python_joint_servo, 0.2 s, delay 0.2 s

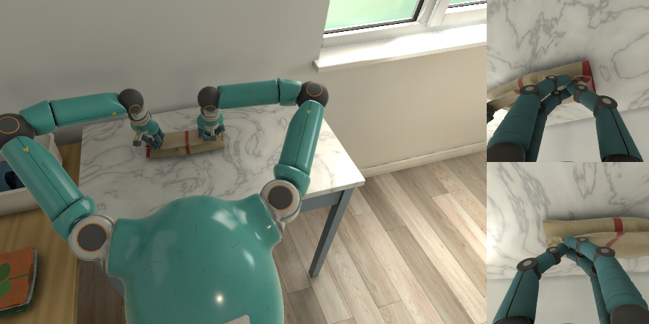R joints 140 66 -86 119 94 -82 -8, 500 -102 934, 34 1 -94, -2 100 0, 0, tips 0 -9 146, 12 3 145, -12 4 148. L joints 153 67 -104 114 -72 69 138, 500 97 936, 22 -10 -97, 43 90 0, 0, tips 0 6 145, 12 -5 146, -12 1 146. Torso joints 330. Base. Camera -365 -31 1748, 65 -14 -75, -22 -98 0
right.servo_j([2.446, 1.156, -1.500, 2.075, 1.636, -1.439, -0.140])
right.gripper.move(0.000)
right.move_thumb(0.000, -0.009, 0.146)
right.move_index(0.012, 0.003, 0.145)
right.move_middle(-0.012, 0.004, 0.148)
left.servo_j([2.672, 1.170, -1.814, 1.986, -1.252, 1.202, 2.407])
left.gripper.move(0.000)
left.move_thumb(0.000, 0.006, 0.145)
left.move_index(0.012, -0.005, 0.146)
left.move_middle(-0.012, 0.001, 0.146)
torso.move(0.330)
base.move(0.000, 0.000, 0.000)

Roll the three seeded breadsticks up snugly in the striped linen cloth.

right.servo_j([2.441, 1.173, -1.498, 2.174, 1.607, -1.432, -0.054])
right.move_thumb(0.000, 0.000, 0.142)
right.move_index(0.012, -0.001, 0.144)
right.move_middle(-0.012, -0.005, 0.144)
left.servo_j([2.646, 1.202, -1.776, 2.086, -1.302, 1.200, 2.484])
left.move_thumb(0.000, -0.001, 0.142)
left.move_index(0.012, 0.000, 0.144)
left.move_middle(-0.012, 0.006, 0.144)
